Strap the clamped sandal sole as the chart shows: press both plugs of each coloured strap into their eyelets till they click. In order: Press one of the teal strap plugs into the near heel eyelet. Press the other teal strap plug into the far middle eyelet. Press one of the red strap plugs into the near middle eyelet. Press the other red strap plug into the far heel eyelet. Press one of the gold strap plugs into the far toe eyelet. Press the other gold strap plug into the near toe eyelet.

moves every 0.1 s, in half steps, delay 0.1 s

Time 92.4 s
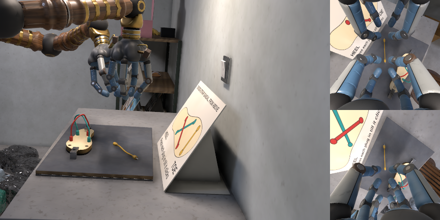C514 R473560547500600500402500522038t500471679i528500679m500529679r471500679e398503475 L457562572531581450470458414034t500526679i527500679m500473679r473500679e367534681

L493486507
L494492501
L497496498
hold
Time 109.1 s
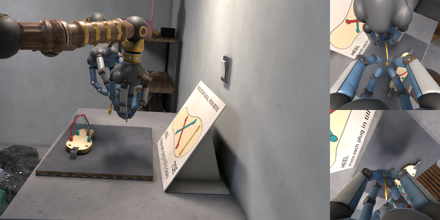C514 R470577548493599509401492514006t500487679i513500680m501512680r487500680e397515472 L455562574531581450470458414029t500524679i525500679m500476679r476500679e365535683

R434498489505460508500 L491512567e467514531
R431498490505458508500 L495516558
R430500492506456509500e495514481 L497512538
R431500490505456510500e494508482 L497506517
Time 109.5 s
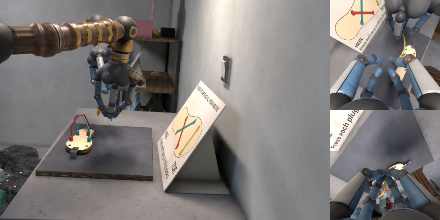C514 R457577546486599509402487485006t500487679i513500680m501512680r487500680e395518464 L454564588531581450470458414029t500524679i525500679m500476679r476500679e357537690

R431500490505458510500
R440510491505462508500
R453524492503470507500
R472546497501484506500
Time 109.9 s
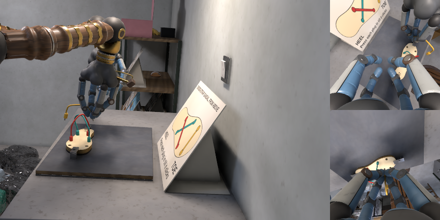C514 R442578545478597507412484455006t500487679i513500680m501512680r487500680e393521458 L453565590531581450470458414029t500524679i525500679m500476679r476500679e356538691

R487562499501494503500e497534508
R494562499e497530508
R498552499e497526508
R498534499
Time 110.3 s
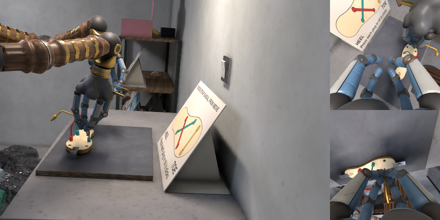C514 R438590544475597506417482448006t500487679i513500680m501512680r487500680e392528457 L454565590531581450470458414029t500524679i525500679m500476679r476500679e356537691

R497516498
hold
R498500499
hold
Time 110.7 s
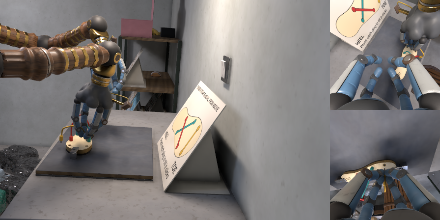C514 R438595544475597506417482448006t500487679i513500680m501512680r487500680e391530457 L453565590531581450470458414029t500524679i525500679m500476679r476500679e356537691

hold
hold
hold
hold
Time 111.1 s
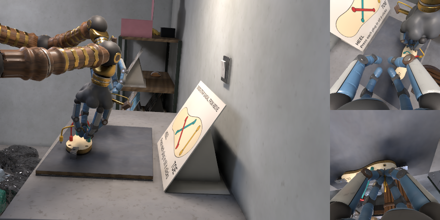C514 R439596544475597506417482448006t500487679i513500680m501512680r487500680e391530458 L454565590531581450470458414029t500524679i525500679m500476679r476500679e356537691

hold
hold
hold
hold
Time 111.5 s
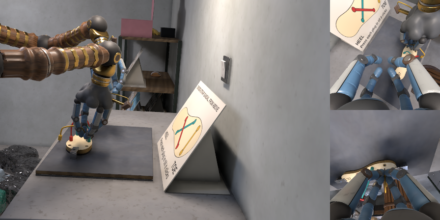C514 R439596544475597506416482448006t500487679i513500680m500512680r487500680e391530458 L453565590531581450470458414029t500524679i525500679m500476679r476500679e356537691

hold
R502506497503500511500
R507512497505500522500
R508516498505500526500
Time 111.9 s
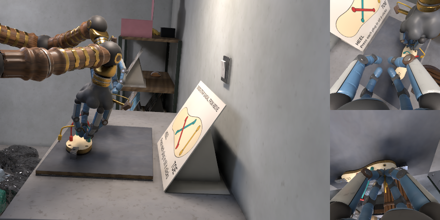C514 R439596544472596507417480448006t500487679i513500680m500512680r487500680e392531459 L453565590531581450470458414029t500524679i525500679m500476679r476500679e356537691

R506514499504500524500
R501512498
R498510499501500503500
R498506496
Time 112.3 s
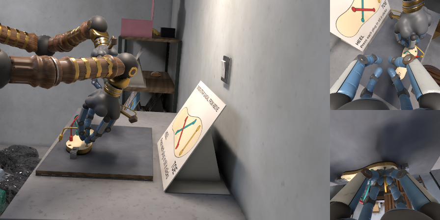C514 R440600544457590510421468447006t500487679i513500680m500512680r487500680e393534467 L454565590531581450470458414029t500524679i525500679m500476679r476500679e356537691

R499504497499500497500
R501504498499500490500
R499502497497500482500e501490484
R498502496492500474500
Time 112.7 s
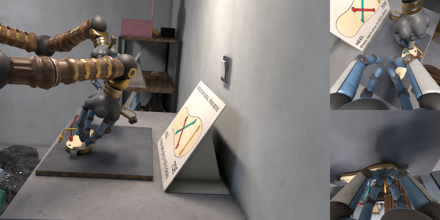C514 R440600544461592509420471447006t500487679i512500680m500513680r487500680e393533464 L453565590531581450470458414029t500524679i525500679m500476679r476500679e356537691

R497502498493500470500
R497504498495500471500
R498506499497500475500
R502512497498500485500
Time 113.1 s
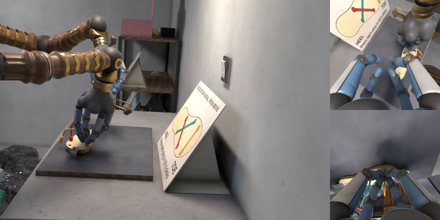C514 R440600544478597505416483448006t500488679i512500680m500513680r486500680e391532458 L453564590531581450470458414029t500524679i525500679m500476679r476500679e356538691

R503514495
R505516496t500505497i491500495m500488494r510500495
R505518496
R506518494t500506496i490500494m501487493r512500493
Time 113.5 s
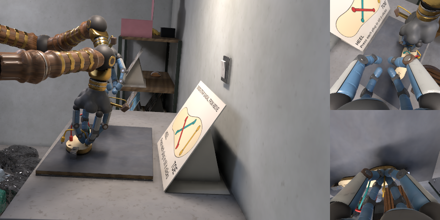C514 R440601544484599504415488448006t500488679i511500680m499513680r486500680e391532457 L453565590531581450470458414029t500524679i525500679m500476679r476500679e356538691

R506514494t500506497i491500495m501488494r511500494
R499512497
R494512499
R491512499
